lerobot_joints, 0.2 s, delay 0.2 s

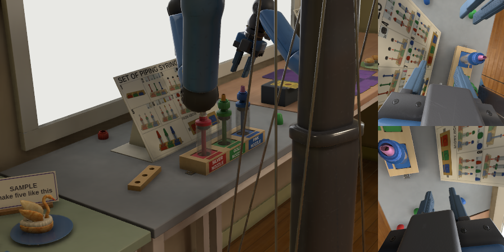R joints 0 3 124 16 -112 -109, 468 -156 1078, 25 26 -93, 84 42 34, 34. L joints -20 8 125 20 -110 -34, 452 5 1120, 22 -42 -88, -90 -43 -2, 58. Torso joints 817. Base. Camera -1122 954 1554, 82 -47 -33, -50 -86 -3
{"right_j1.pos": -0.3, "right_j2.pos": 3.4, "right_j3.pos": 124.4, "right_j4.pos": 16.0, "right_j5.pos": -112.1, "right_j6.pos": -109.4, "right_grip.pos": 36, "left_j1.pos": -19.9, "left_j2.pos": 7.9, "left_j3.pos": 125.3, "left_j4.pos": 20.1, "left_j5.pos": -110.4, "left_j6.pos": -33.9, "left_grip.pos": 62, "t1.pos": 816.8, "forward.pos": 0.0, "left.pos": 0.0, "turn_left.pos": 0.0}

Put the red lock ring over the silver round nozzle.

{"right_j1.pos": -0.4, "right_j2.pos": 3.5, "right_j3.pos": 124.3, "right_j4.pos": 16.0, "right_j5.pos": -112.1, "right_j6.pos": -109.4, "right_grip.pos": 36, "left_j1.pos": -4.2, "left_j2.pos": 14.8, "left_j3.pos": 119.3, "left_j4.pos": 24.9, "left_j5.pos": -110.0, "left_j6.pos": -38.7, "left_grip.pos": 62, "t1.pos": 816.9, "forward.pos": -0.1, "left.pos": -0.1, "turn_left.pos": 0.0}
